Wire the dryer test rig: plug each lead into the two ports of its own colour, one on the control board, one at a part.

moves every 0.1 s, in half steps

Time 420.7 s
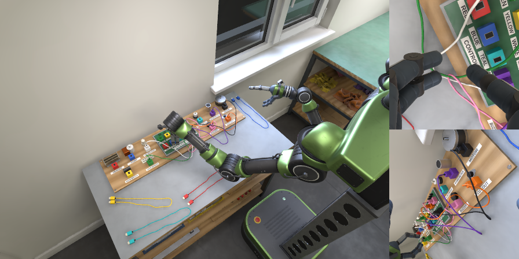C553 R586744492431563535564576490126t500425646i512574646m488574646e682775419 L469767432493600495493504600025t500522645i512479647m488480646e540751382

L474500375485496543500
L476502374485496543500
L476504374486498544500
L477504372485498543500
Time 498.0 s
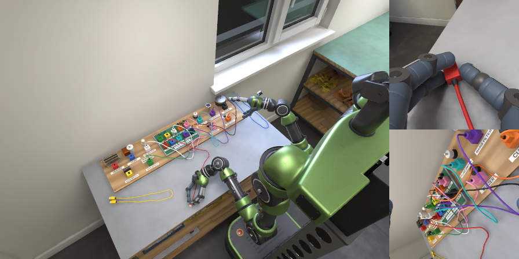C553 R554744471431563536564576489126t500425646i512574646m488574646e649775397 L491797361459543420422529555008t500514646i512493647m488485647e567775320

Lt500475488i500515492m500521492
Lt500465477i500523484m500531484
Lt500466476i500523485m500536480
Lt500469478i500518488m500538478
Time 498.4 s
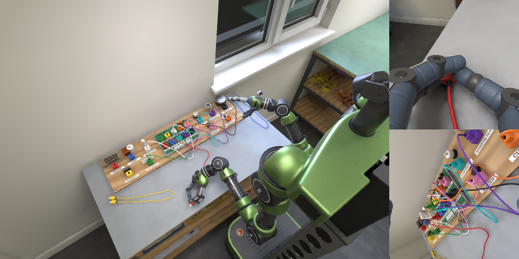C553 R554745471431563536564576489126t500425646i512574646m488574646e649775397 L491797361459543420422529555000t500506642i512503641m488483648e567775320

Lt500472481m500540478
Lm500540477
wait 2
L501496497505502496500
L501488497511504490500
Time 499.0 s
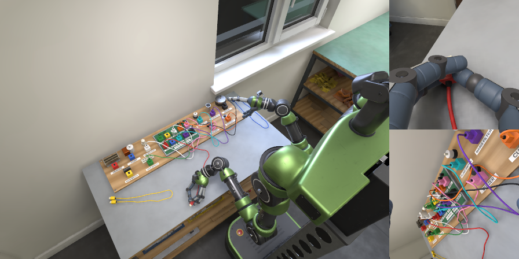C553 R554744471431563536564576489126t500425646i512574646m488574646e649775397 L491797361459544420422529556000t500506642i512504640m488483648e567775320

L500474500519506484500
L501462506527508478500t500477487i500512493m500537480
L503458516532510474500t500482491i500508496m500533483
L505456524534512473500t500487495i500504498m500529486
